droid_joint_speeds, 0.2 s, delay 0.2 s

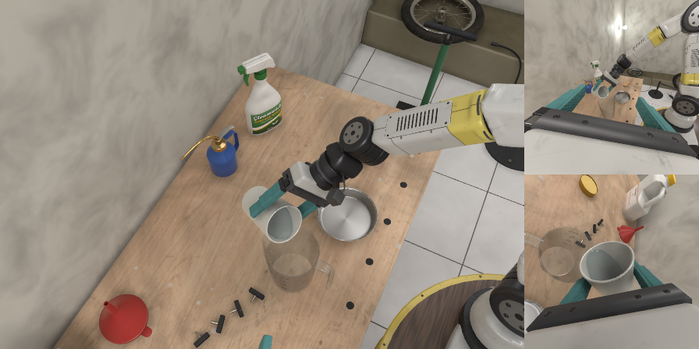R joints 20 10 14 123 60 31 -3, 597 -87 204, 50 54 -67, 60 35 73, 82. L joints -8 -21 -35 108 47 89 68, 385 185 488, 36 -85 -39, -93 -27 -27, 110. Camera 354 292 1112, 29 -43 -85, -88 -47 -6

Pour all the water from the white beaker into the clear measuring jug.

[0.10, 0.01, 0.10, 0.09, 0.49, -0.08, -0.78, 0.33, 0.00, 0.00, 0.00, 0.00, 0.00, 0.00, 0.00, 0.00]
